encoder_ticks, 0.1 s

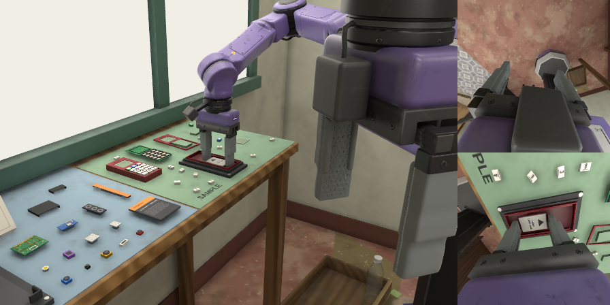R joints 153 82 10 127 60 85 -25, 378 -350 27, 0 0 -100, 65 -76 0, 58. L joints 161 -14 -30 101 47 -82 -10, 462 362 275, 0 0 -100, 0 -100 0, 94. Torso joints 691. Base. Camera 640 590 432, -27 -89 -37, -96 29 1
3786,2982,2163,3491,2736,3020,1761,58,3877,1888,1705,3202,2577,1110,1929,94,691,0,0,2048

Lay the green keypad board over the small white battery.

3778,3013,2215,3488,2715,3088,1749,58,3877,1888,1705,3202,2577,1109,1930,94,691,0,0,2048
